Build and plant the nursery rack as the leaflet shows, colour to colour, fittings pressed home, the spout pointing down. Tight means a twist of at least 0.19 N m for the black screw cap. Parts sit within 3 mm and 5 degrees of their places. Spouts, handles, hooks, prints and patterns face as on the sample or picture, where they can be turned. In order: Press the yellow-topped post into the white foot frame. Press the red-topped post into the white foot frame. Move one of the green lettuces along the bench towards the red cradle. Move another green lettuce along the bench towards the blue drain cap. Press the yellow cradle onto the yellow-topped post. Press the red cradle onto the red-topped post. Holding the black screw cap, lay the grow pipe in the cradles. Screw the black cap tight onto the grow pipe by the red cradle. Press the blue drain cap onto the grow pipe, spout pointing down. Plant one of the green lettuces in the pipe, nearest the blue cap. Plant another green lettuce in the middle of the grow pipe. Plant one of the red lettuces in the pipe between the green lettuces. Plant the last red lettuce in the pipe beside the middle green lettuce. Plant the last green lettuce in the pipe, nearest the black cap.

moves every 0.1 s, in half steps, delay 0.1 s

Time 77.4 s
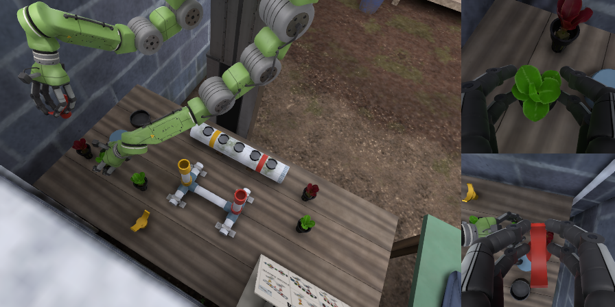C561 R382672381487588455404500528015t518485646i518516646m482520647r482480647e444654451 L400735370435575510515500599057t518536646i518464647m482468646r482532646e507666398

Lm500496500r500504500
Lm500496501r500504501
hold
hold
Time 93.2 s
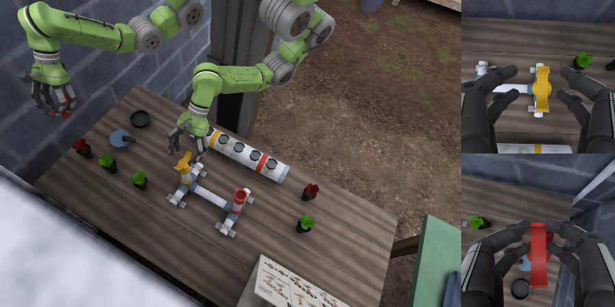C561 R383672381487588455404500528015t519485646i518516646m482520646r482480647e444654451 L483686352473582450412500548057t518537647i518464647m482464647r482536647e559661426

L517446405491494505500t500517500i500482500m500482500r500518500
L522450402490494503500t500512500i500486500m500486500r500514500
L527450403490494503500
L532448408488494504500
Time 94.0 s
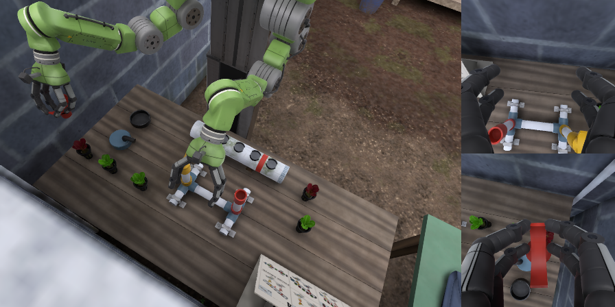C561 R383672381487588455404500528015t519485646i518516646m482520646r482480647e444654451 L495664312473574438409501541097t518556647i518443647m482443647r482557647e545657410

L567448425488492504500
L574448435488494507500
L578448442488494507500
L575452450488496504500
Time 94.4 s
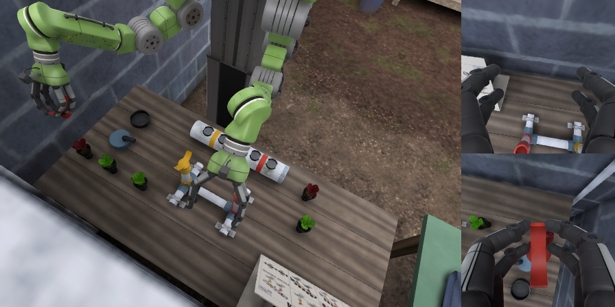C561 R383672381487588455404500528015t519485646i518516646m482520646r482480647e444654451 L509653297473568431407500537097t518556647i518443647m482443647r482557647e545654402

L568456457488496504500
L552468470
L533480482495498503500
L514490492
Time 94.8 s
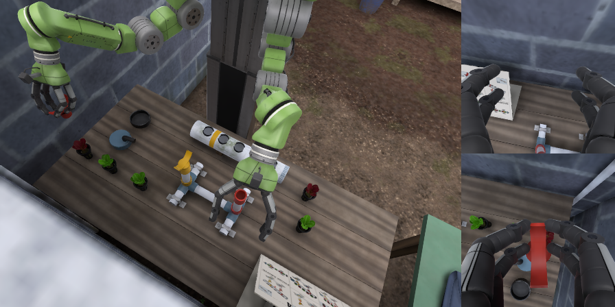C561 R383672381487588455404500528015t519485646i518516646m482520646r482480647e444654451 L521645288473563427406500535097t518556647i518443647m482443647r482557647e547651396

L504496500
hold
hold
hold
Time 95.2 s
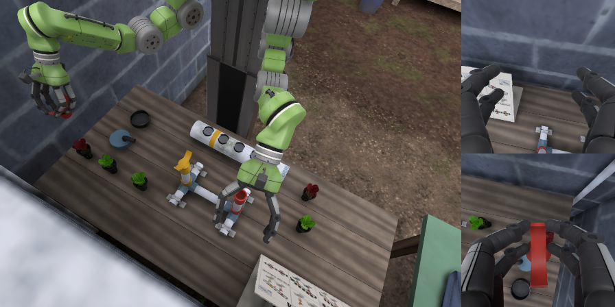C561 R383672381487588455404500528015t519485646i518516646m482520646r482480647e444654451 L522644288473562426406500534097t518556647i518443647m482443647r482557647e548651396

L501498502
B498502500
B495507500
B489514500
B483522500
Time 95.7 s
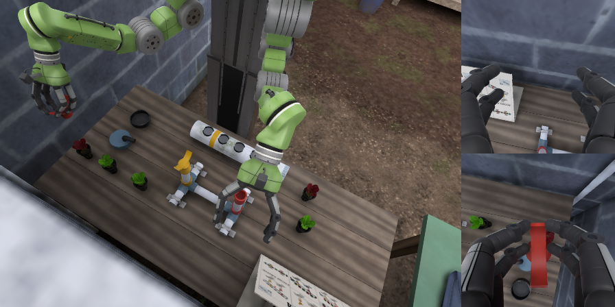C561 R383672381487588455404500528015t519485646i518516646m482520646r482480647e445654451 L523644288473562426406500534097t518556647i518443647m482443647r482557647e549651396

B477530500
B472537500
B467542500
B463546500
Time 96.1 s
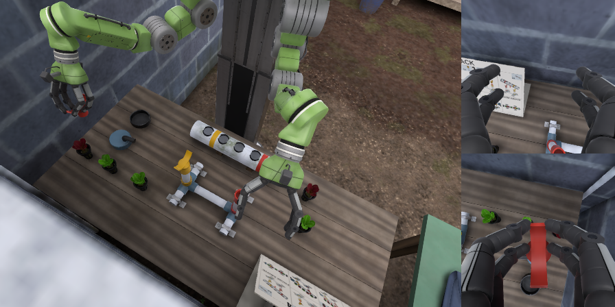C561 R398672383487588455404500528015t519485646i518516646m482520646r482480647e460654454 L537644290473562426406500534097t518556647i518443647m482443647r482557647e564651398

B461550500
Rt500530484i499457469m499449461r499551461 B459554500
B457556500
B456557500
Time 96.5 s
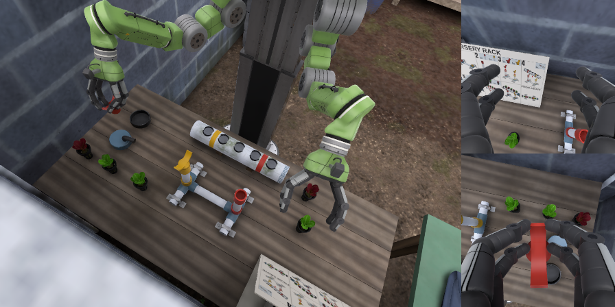C561 R424672388487588455404500528015t518485646i518516646m482520647r482480647e485654458 L563644295473562426406500534097t518556647i518443647m482443647r482557647e589651403

B456557500
B457556500
B458553500
B461549500
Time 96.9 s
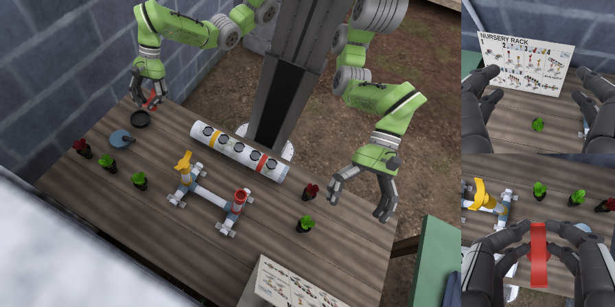C561 R454672393486588455404500528015t518485646i518516646m482520647r482480647e515654463 L594644300473562426406500534097t518556647i518443647m482443647r482557647e619651408

B465545500
B469540500
B473534500
B478528500
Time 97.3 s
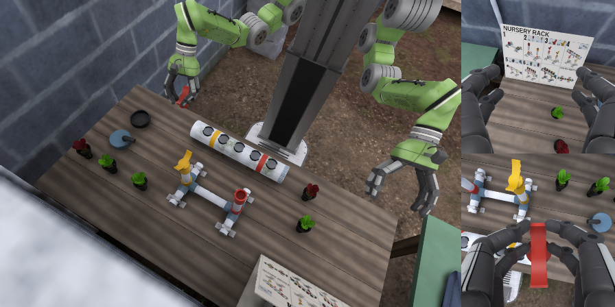C561 R479671397486588455404500528015t518485646i518516646m482520647r482480647e539654467 L618644304473562426406500534097t518556647i518443647m482443647r482557647e643651411

B485521500
B490513500
hold
hold
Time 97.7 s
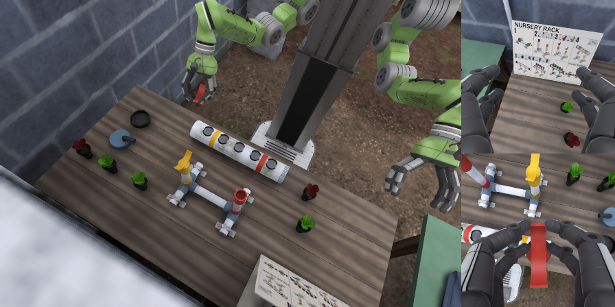C561 R491671399486588455404499528015t518485646i518516646m482520647r482480647e551654469 L630644306473562426406500534097t518556647i518443647m482443647r482557647e655651413

hold
hold
hold
hold
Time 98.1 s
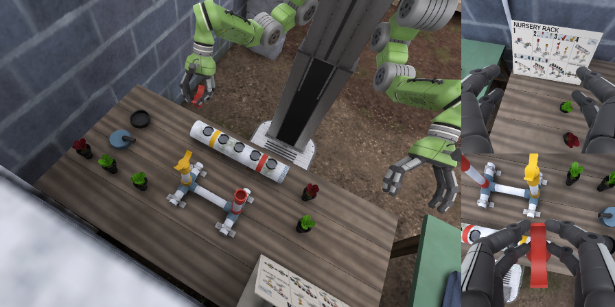C561 R489672399487588455404500528015t518485646i518516646m482520647r482480647e551654469 L628645305473562426406500534097t518556647i518443647m482443647r482557647e655651414

hold
hold
hold
Ri499457469m499449460r499551460
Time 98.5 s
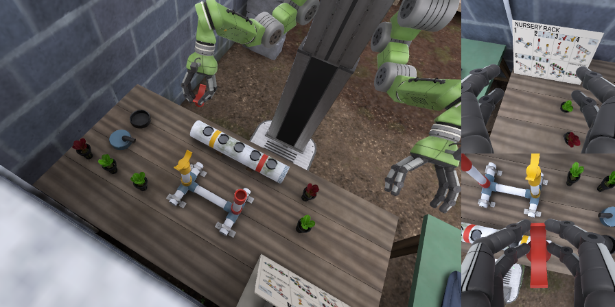C561 R490672399486588455404500528015t518485646i518516646m482520647r482480647e551654469 L630644306473562426406500534097t518556647i518443647m482443647r482557647e655651414

hold
R501502502i499457469m499449460r499551460 L502502504
R504514503i499457469m499449460r499551460e500516500 L504514503e500516500
R504532503i499457469m499449460r499551460e500534500 L504532503e499532498
